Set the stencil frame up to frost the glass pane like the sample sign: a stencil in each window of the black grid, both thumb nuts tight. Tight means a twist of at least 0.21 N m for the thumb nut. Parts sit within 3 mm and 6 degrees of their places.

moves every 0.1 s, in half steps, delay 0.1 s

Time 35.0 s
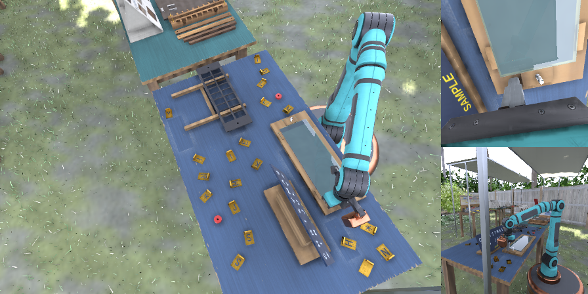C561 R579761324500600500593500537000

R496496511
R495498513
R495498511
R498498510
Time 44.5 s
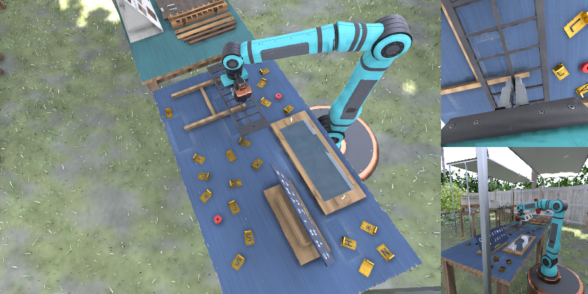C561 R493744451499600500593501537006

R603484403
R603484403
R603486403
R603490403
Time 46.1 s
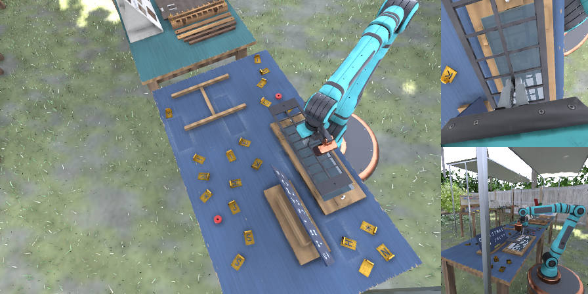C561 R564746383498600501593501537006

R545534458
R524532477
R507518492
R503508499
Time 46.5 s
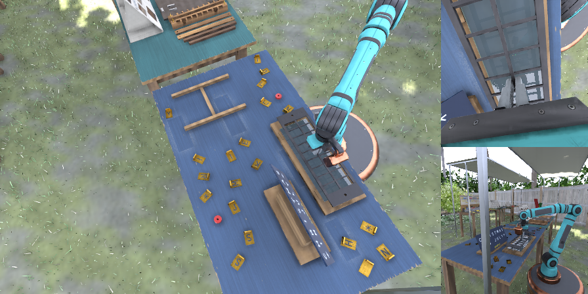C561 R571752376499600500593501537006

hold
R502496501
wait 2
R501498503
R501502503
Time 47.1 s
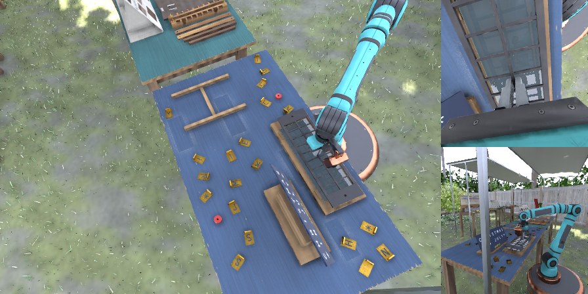C561 R571753376499600500593501537006

hold
R502500501
R502500501
R502502501
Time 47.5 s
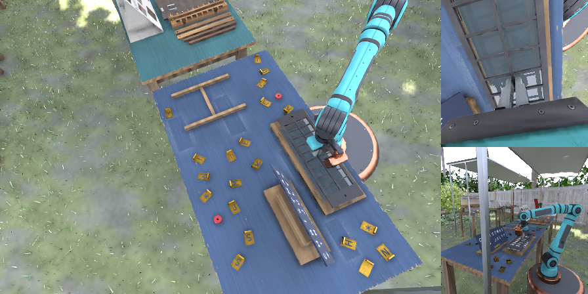C561 R571753376499600500593501537006

R500506500
R500508500
R502510501
R502510501
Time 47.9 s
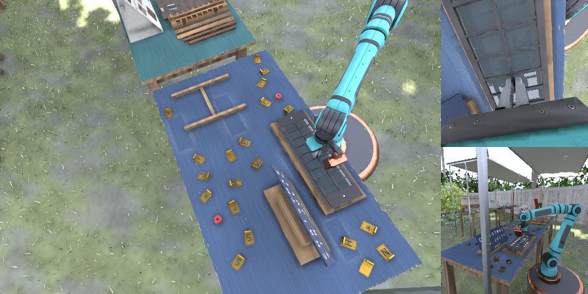C561 R571755376499600500593501537006

R502510501
R502510501
R502508501
R502508501
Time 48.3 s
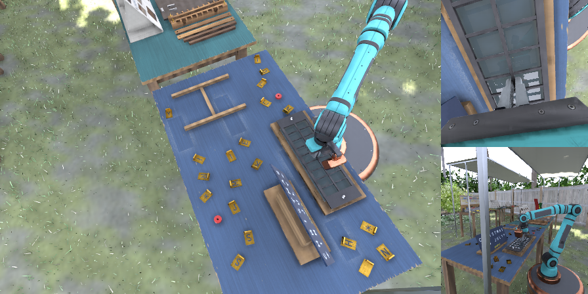C561 R571758376499600500593501537006

R502508501
R502508501
R502504501
hold
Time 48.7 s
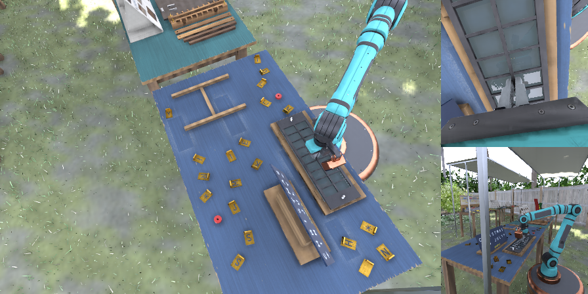C561 R571760376499600500593501537006

hold
R500500500500500500518
hold
hold
hold
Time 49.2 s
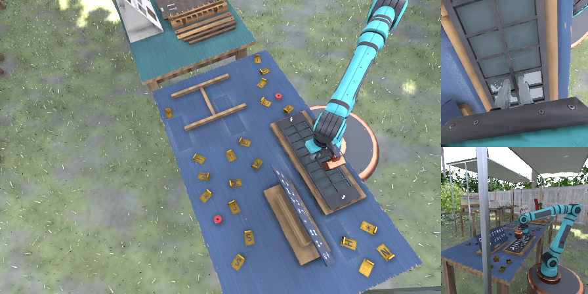C561 R571760376500600500593500537025

R502496501
R501480503
R496458509500504500500
R481436537500514500500
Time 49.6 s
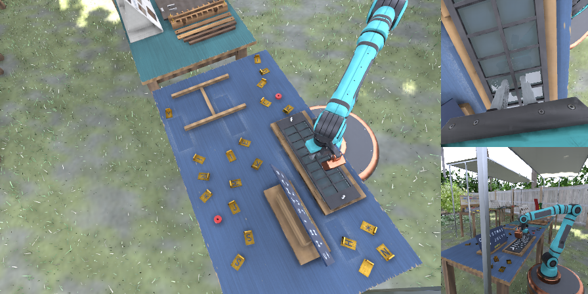C561 R571759376500600500593500537024

R462426569500526500500
R449442592500534500500
R443464600500536500500
R444484599502538500500
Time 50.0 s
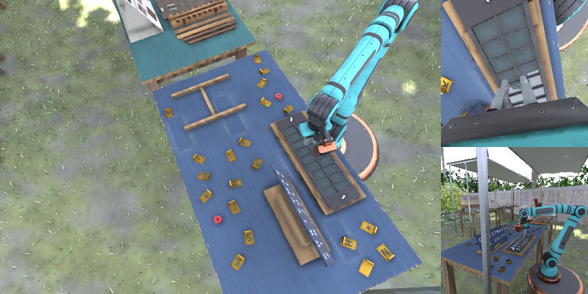C561 R564747388500600499598500522024

R444488599502538500500
R445490598502536502500
R443490598502536502500
R443494597504536502500
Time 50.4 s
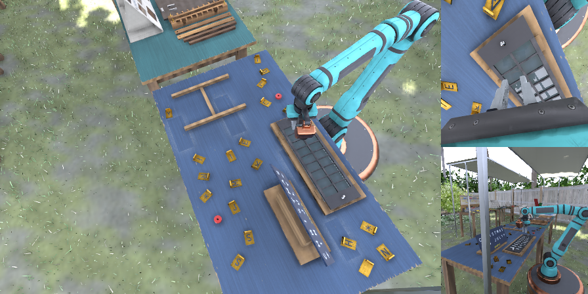C561 R554745406500600499600500499024

R444498598504536502500
R444502598502536502500
R441504601502538502500
R439508603502538500500
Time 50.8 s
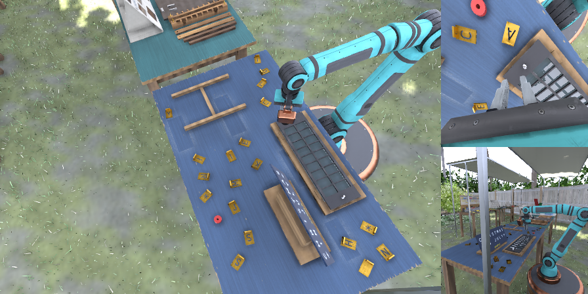C561 R543745424500600499597500476024

R437510607504540499500
R434512614503542501500
R433520615503542501500
R437536610503540501500
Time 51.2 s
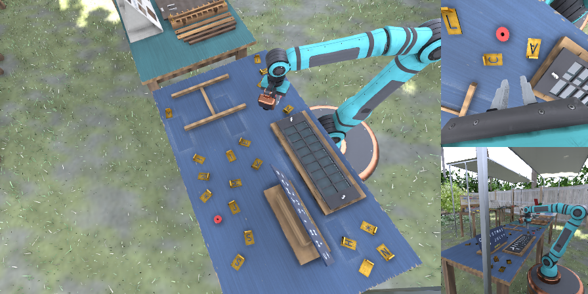C561 R532747443500600499588499452024

R446550593503534501500
R468556560503522501500
R486548528
R499528508
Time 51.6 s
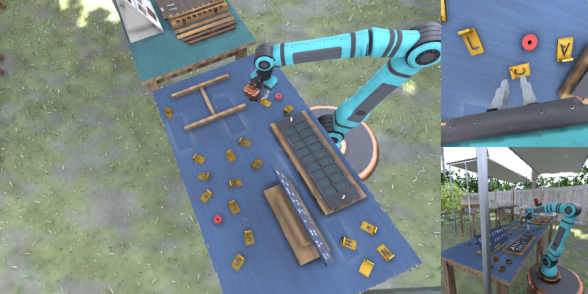C561 R523755458500600499577499436024

R500510503
hold
hold
hold
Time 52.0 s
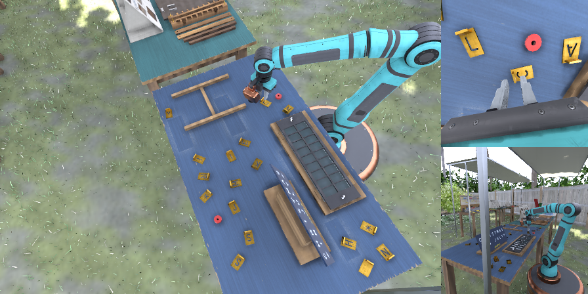C561 R523758459500600500577500436024

R503510500
R501520502
R501530502
R501528502
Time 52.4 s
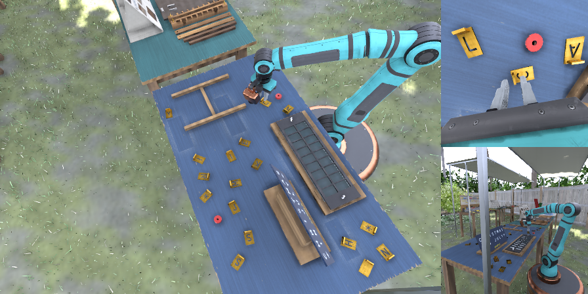C561 R523760459500600500577500436024

R501520502
hold
hold
hold
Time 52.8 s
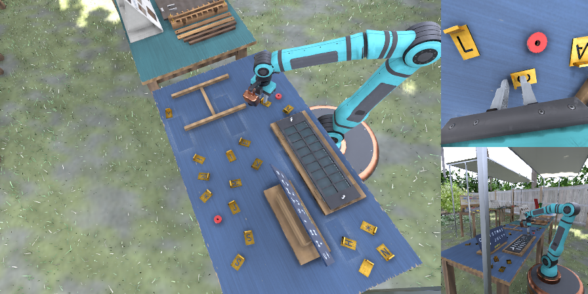C561 R522764459500600500577500436024

hold
hold
hold
R501498502
hold
hold
R501498502500498500476
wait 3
R503488500
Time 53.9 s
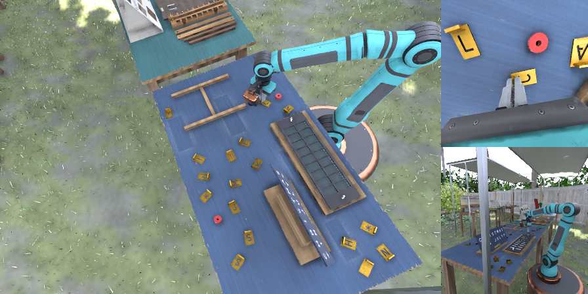C561 R522764459500600500577500437004

R503470500
R507438489500498500500
R514406470500494500500
R528404439500486500500
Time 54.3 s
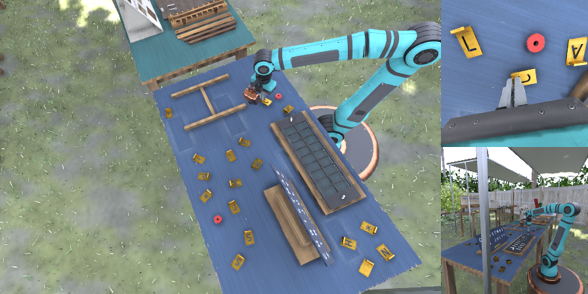C561 R523759458500600500578500437003

R542430405500476500500
R552462383500470500500
R555480376498470501500
R554486379497470499500
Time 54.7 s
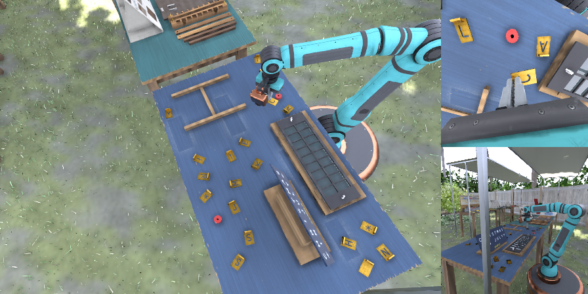C561 R529746443500600501585501447003

R551488382497470499500
R547488385497472499500
R549488387497472499500
R548490387497472497500
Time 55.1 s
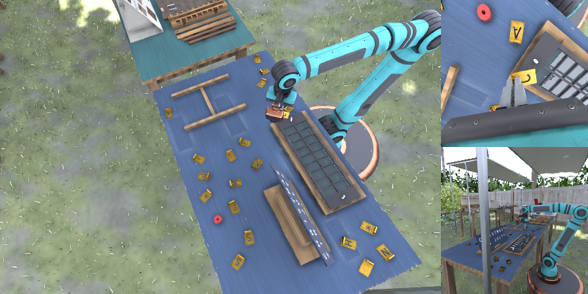C561 R538743421499600502593502464003

R548492387497470497500
R548496384498470499500
R550500383498472499500
R553502380498470498500
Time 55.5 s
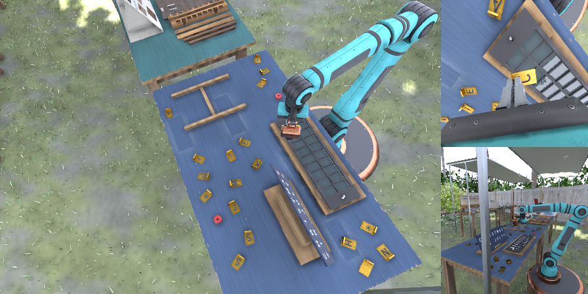C561 R547742401499600501598501482003

R553506375498470498500
R556510368498466498500
R558514361498466498500
R561516356498464498500
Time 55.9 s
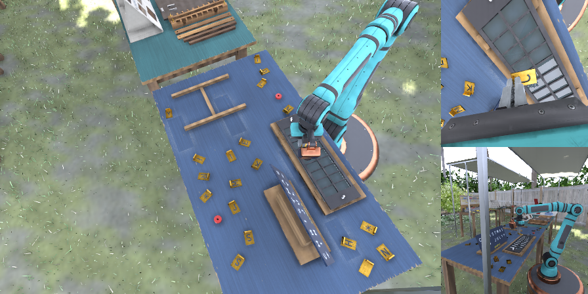C561 R556742378499600501600501501003

R564516354498464498500
R564516355498464498500
R559528366498466498500
R550540387498472500500
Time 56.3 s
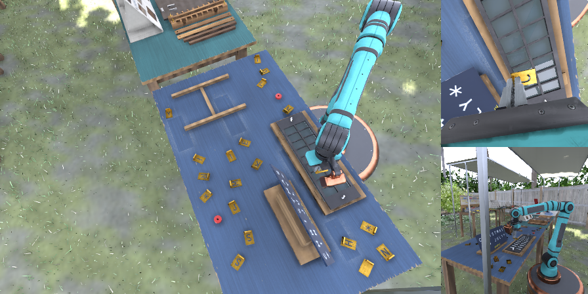C561 R567745352499600501597501523003

R533550424498480499500
R518548462
R506534489
hold
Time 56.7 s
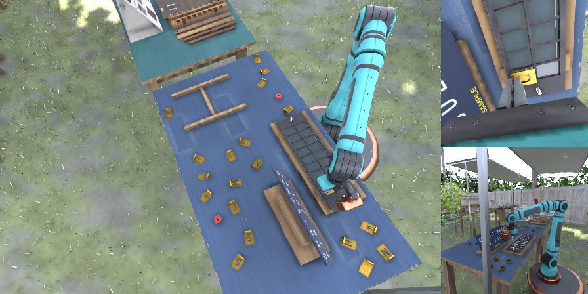C561 R574754336499600501593500537003

R501502503498500499500
hold
hold
hold
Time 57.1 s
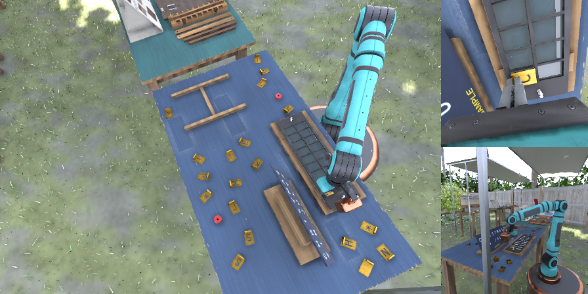C561 R574756336500600500593500537003

R502500501
R502502501
R502506501
R501508503
R501508503
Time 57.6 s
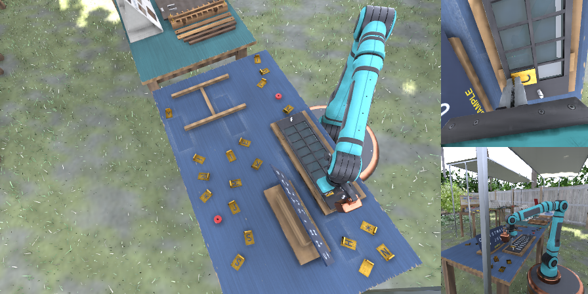C561 R574756335500600500593500537003

R501508503
hold
hold
hold
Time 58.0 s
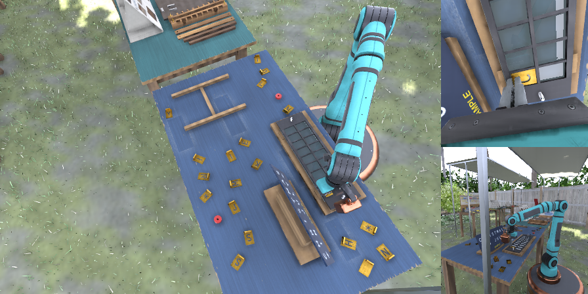C561 R574758335500600500593500537003

R501500503500498500521
hold
hold
hold
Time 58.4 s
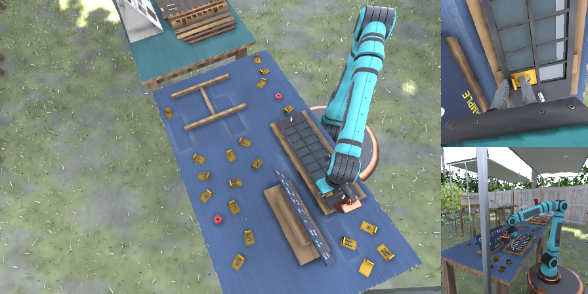C561 R574758336500600500593500538024

R501488503500502500500
R498472504
R489454521500508500500
R469442556500522500500
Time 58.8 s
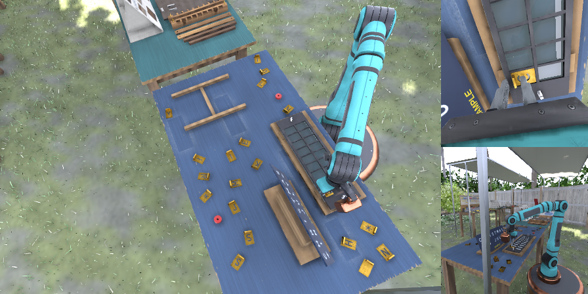C561 R574756336500600500593500537024

R448444596500538500500
R433458623500548500500
R425476633500552500500
R424484638502554502500
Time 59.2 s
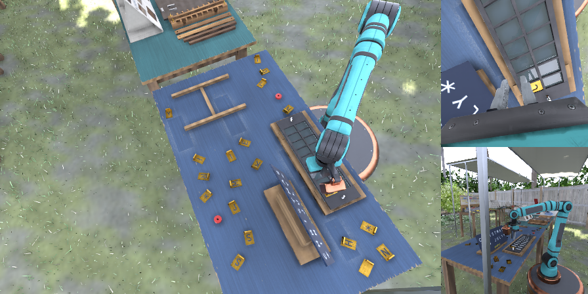C561 R564747353501600500599499514024

R422486637502554502500
R424488631502552502500
R419490620502552502500
R403492604502556502500
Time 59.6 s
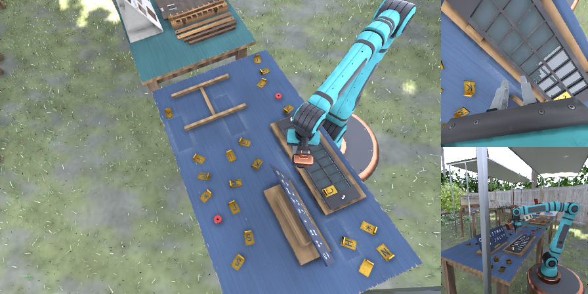C561 R550745377501600499598499480024

R382496582502558501500
R362504549503560501500
R350508522503560503500
R342512503504558502500
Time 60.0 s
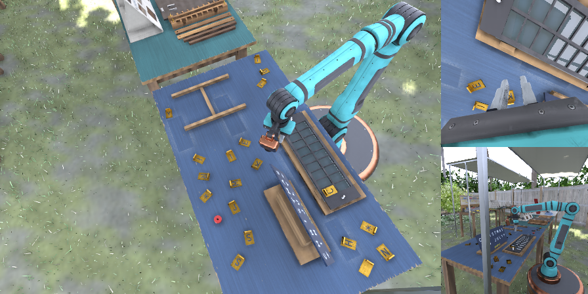C561 R529744390501600499584499446024

R340514496502556503500
R340514492501556502500
R346518492501556501500
R361532493502550501500
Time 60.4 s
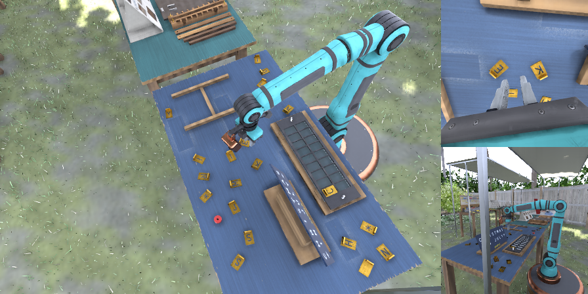C561 R500747389501600500559499420024

R386546494501542503500
R429554497501526503500
R466548497
R492530499
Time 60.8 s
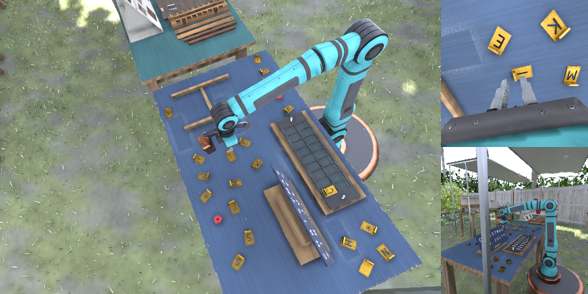C561 R481755389501600500539500408024

R501512498499500502500
hold
hold
hold
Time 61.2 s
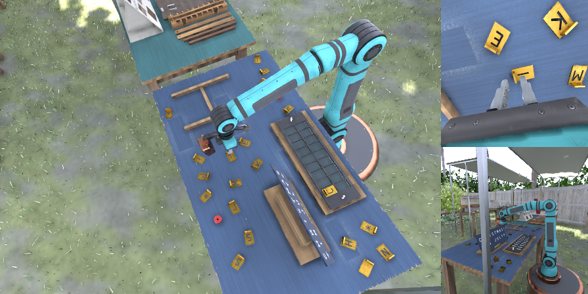C561 R480758388500600500538500408024

R502510501
R502522501
R502530501
R502528501
R504518502
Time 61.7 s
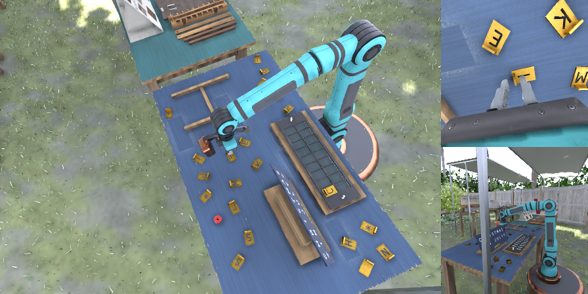C561 R480762388500600500538500408024

hold
hold
hold
R503496499500500500476
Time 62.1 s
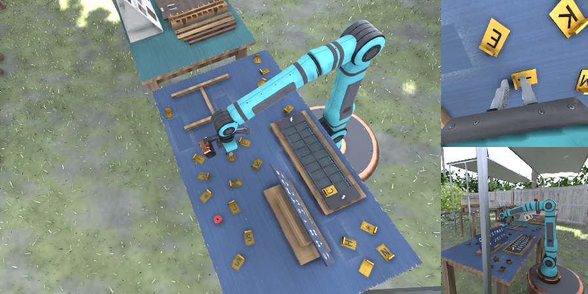C561 R480764388500600500538500408024

hold
hold
R500498500
R500490500
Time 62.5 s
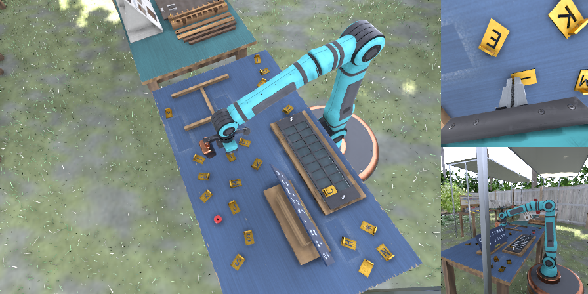C561 R480764388500600500538500408003

R502472501
R510444502500494500500
R526412504500488500500
R558406512500472500500
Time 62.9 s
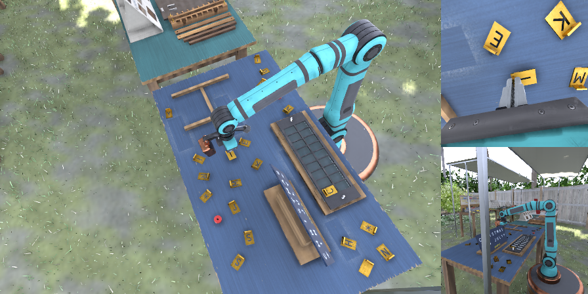C561 R481758388500600500540500409003

R597424518500454500500
R629454524500438500500
R644474526500430500500
R648482522500426500500
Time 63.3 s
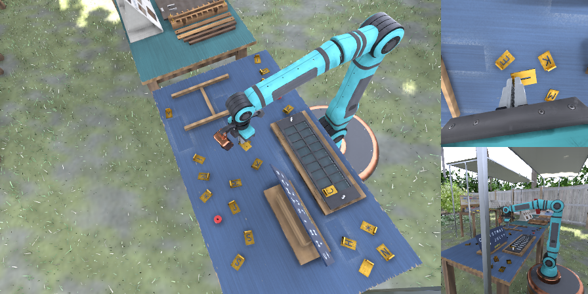C561 R499745392499600500566501425003

R649486514501424499500
R645492489500426497500
R636500458501428497500
R628506430499430498500
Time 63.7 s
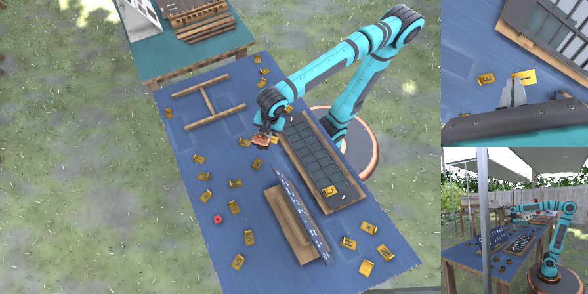C561 R525743392499600501593501463003

R620510412499432498500
R617510404498434498500
R613512403498436496500
R607520409498440496500
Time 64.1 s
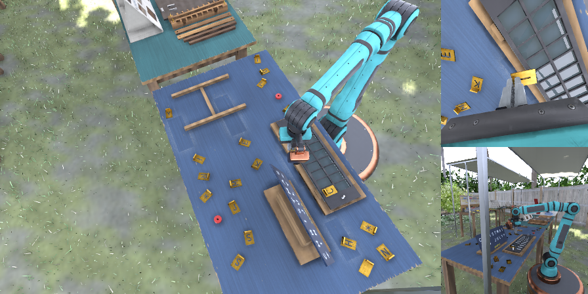C561 R547745377498600501600501506003

R591534422498448498500
R565546442498462498500
R537548467499480498500
R516538486
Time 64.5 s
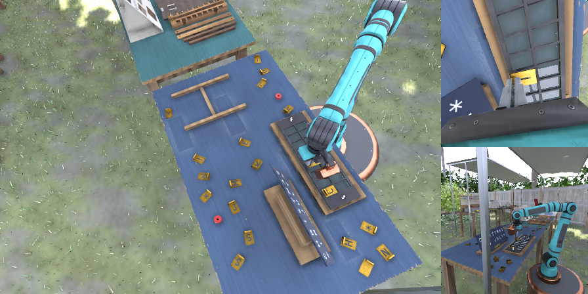C561 R562752364499600500593501536003

hold
R502506501
hold
hold
hold
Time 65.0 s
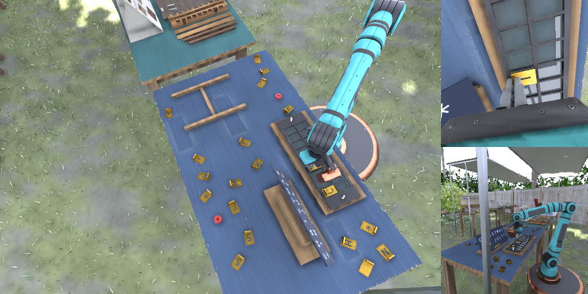C561 R563756363500600500593500537003

R502500501500498500500
R504504501
R504508501
R502508501
R501510503
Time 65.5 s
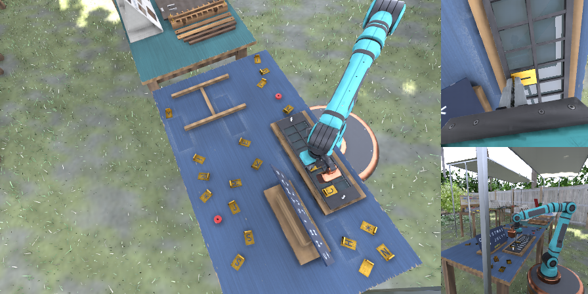C561 R564757363500600500593500538003

R501508503
hold
hold
R502500501500500500521
hold
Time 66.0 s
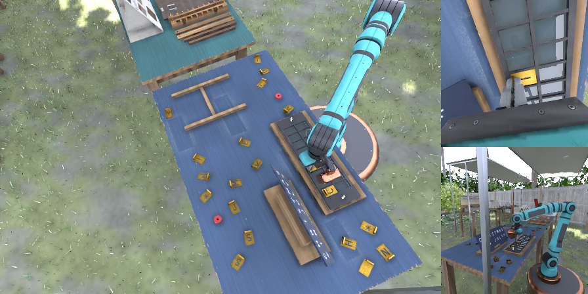C561 R563758363500600500593500538003

hold
hold
R501494503
R500480504499502502500
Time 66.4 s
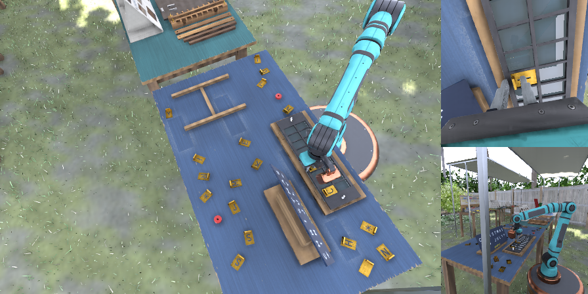C561 R564758363500600500593500538024

R497462512499508502500
R491446544500536500500
R482442579500566500500
R474454613500594500500
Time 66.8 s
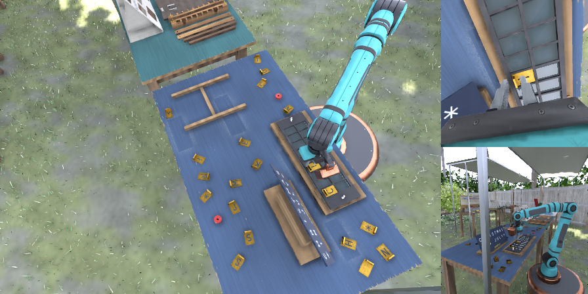C561 R562752367500600500597500525024

R469472631500606500500
R467486633500612500500
R468490630502610502500
R471492623503604501500
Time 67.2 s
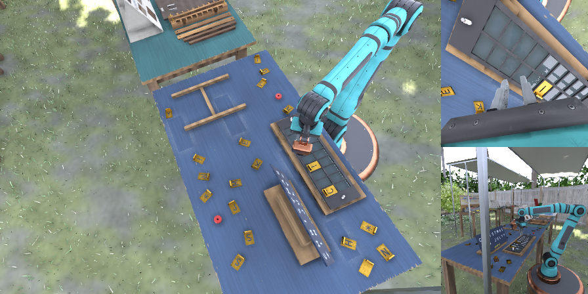C561 R557747390501600499592499460024

R473492617503598501500
R473490612503594500500
R474490610504590501500
R475492609503590502500
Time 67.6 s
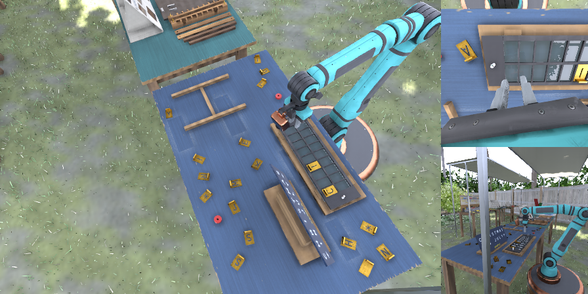C561 R552745411501600499551499414024

R475492608504588502500
R473494607502588501500
R473494605502586500500
R474496605504588500500
